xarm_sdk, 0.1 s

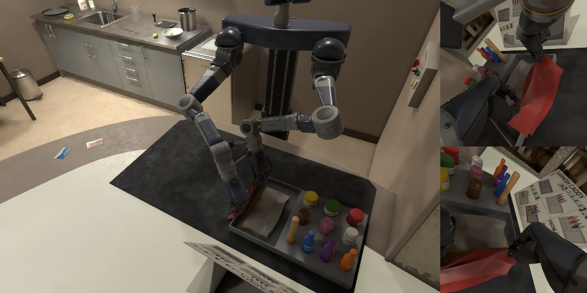R 592 34 95, -2 4 -100, 65 76 2, 0, tips 13 40 125, 17 52 126, 6 45 62, -10 43 56, -22 42 51. L 450 53 95, 3 -2 -100, -69 -73 -1, 0, tips 16 -38 123, 21 -52 125, 6 -45 63, -10 -43 56, -22 -42 51. Base. Camera 1199 239 989, -67 -31 -67, -39 92 -4
right.set_servo_cartesian([592.0, 33.8, 94.8, 179.0, -2.4, 139.2])
right.set_gripper_position(0)
right.move_thumb(13.2, 40.0, 125.4)
right.move_index(16.5, 51.7, 125.7)
right.move_middle(6.4, 44.8, 62.4)
right.move_ring(-9.9, 43.1, 55.8)
right.move_little(-22.1, 41.9, 51.1)
left.set_servo_cartesian([450.1, 53.0, 95.1, -179.4, -2.0, -43.3])
left.set_gripper_position(0)
left.move_thumb(16.0, -38.1, 123.3)
left.move_index(20.7, -51.8, 124.7)
left.move_middle(6.4, -45.1, 62.7)
left.move_ring(-10.1, -42.7, 56.1)
left.move_little(-22.1, -42.1, 51.1)
base.move(0.0, 0.0, 0.0)

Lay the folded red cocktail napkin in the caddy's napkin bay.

right.set_servo_cartesian([595.2, 50.3, 89.0, 178.7, -1.7, 139.3])
right.move_thumb(17.0, 63.2, 116.7)
right.move_index(20.5, 31.2, 117.4)
right.move_ring(-10.0, 43.3, 55.7)
right.move_little(-21.7, 41.9, 51.1)
left.set_servo_cartesian([452.0, 68.9, 88.5, -179.3, -2.0, -43.3])
left.move_thumb(17.4, -53.5, 117.4)
left.move_index(19.4, -36.4, 117.5)
left.move_middle(6.4, -45.2, 62.7)
left.move_ring(-10.2, -42.9, 55.9)
left.move_little(-21.4, -41.9, 51.4)
base.move(-0.1, -0.1, 0.0)
